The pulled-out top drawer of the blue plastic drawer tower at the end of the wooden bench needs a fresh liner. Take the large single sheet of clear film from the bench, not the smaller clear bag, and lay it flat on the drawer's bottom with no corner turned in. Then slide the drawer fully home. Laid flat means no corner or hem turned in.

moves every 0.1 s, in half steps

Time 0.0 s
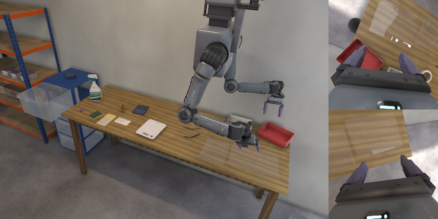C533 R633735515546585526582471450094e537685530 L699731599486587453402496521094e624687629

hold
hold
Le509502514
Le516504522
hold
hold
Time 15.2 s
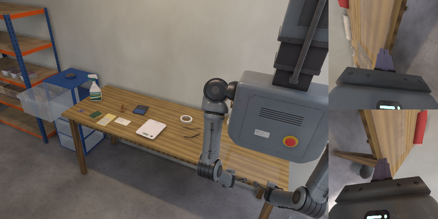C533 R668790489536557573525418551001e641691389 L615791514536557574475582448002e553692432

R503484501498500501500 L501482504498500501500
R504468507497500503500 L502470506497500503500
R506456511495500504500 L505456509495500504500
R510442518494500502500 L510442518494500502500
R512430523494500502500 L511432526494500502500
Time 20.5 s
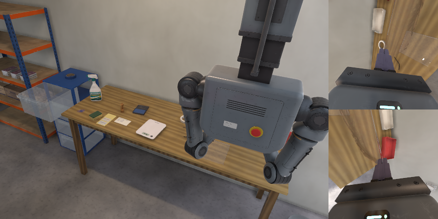C533 R660708544531570564531429563001e628699435 L607709570532570563469571437002e541699475

B501554500
B501557500
B501560499
B501563499
B501566500
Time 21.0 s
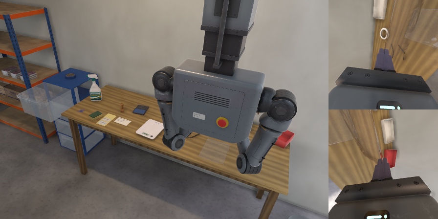C533 R631708558532571563531429563001e599699449 L578709584532570563469571437002e512699489

B501568500
B502570499
B502571499
B501572500
B501573500
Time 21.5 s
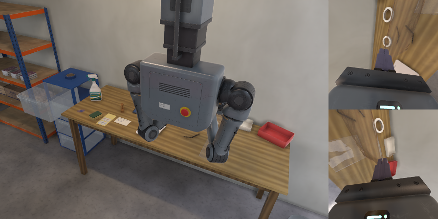C533 R600708574532570563531429563001e565699466 L547709600532570563469571437002e477699507

B501573500
B501573499
B501573499
B502573500
B502572500
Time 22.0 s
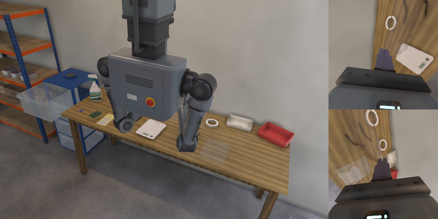C533 R560708593532571563531429563001e528699485 L507709619532570563468571437002e441699525

B501571500
B501569499
B501567499
B501565500
B501562500
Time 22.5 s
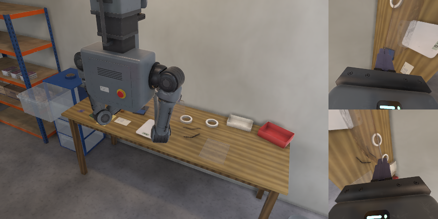C533 R526708610532570563531429563001e494699502 L473709637532570563468571437002e407699542

B501559500
B501556500
B501553499
B501550499
B501546500
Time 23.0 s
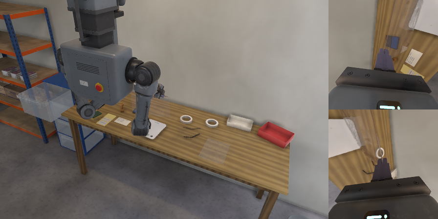C533 R499708624532571563532429563001e467699515 L446709650532570563468571437002e380699556

B501541500
B501536500
B501532500
B500528500
B500524500
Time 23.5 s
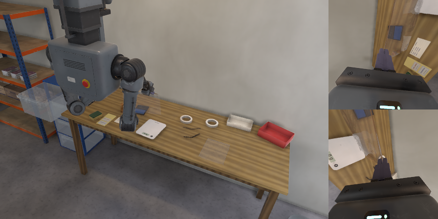C533 R481708633532570563532429563001e449699524 L429708659532570563468571437002e362699565

B500519500
B501513500
B501508500
hold
B500503500
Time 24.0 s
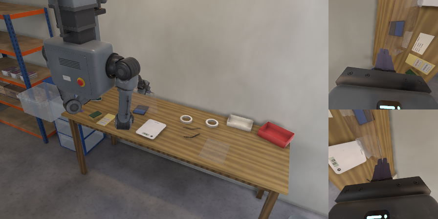C533 R475708636532570563532429563001e444699527 L423709662532570563468571437002e357699568

B500506500
B500512500
B500517500
B500522500
B500527500
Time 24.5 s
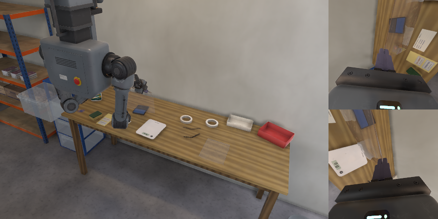C533 R469708639532571563532429563001e437699530 L417709665532570563468571437002e350699571

B500531500
B500536500
B501540499
B501544499
B501548500
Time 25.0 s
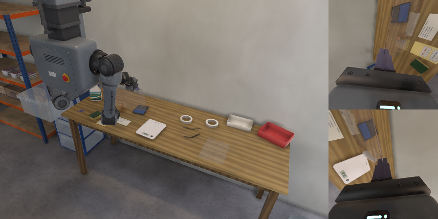C533 R451708648532570563532429563001e419699539 L398709674533570563468571437002e332699580

B500551500
B500555500
B501558500
B501561500
B501564500
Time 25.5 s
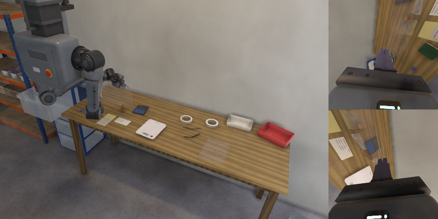C533 R423708662532570563532429563001e391699553 L371709688533570563468571437002e304699594

B501566500
B501568500
B501570500
B500571500
B500573500
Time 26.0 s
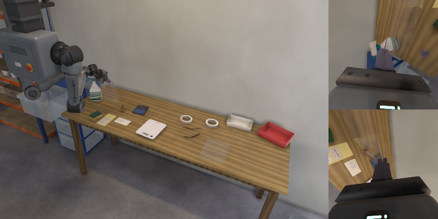C533 R393708677532571563532429563001e357699570 L340709704533570563468571437002e270699611

B501573500
B501573500
B501573500
B501574500
B501573500
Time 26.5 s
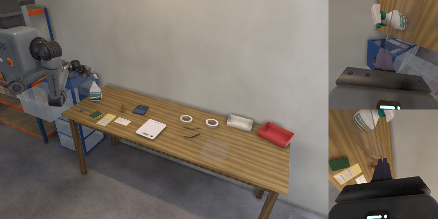C533 R353708697532571563532429563001e321699588 L300709723533570563468571437002e234699629

B501572500
B501570500
B501568500
B501567500
B501565500
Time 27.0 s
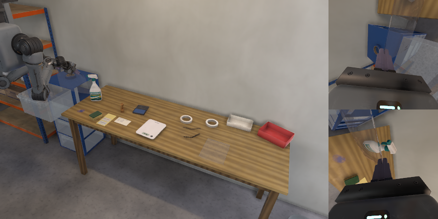C533 R318708714532571563532429563001e286699606 L266709741533570563468571437002e199699647

B500562500
B500558500
B501555500
B501552500
B501549500
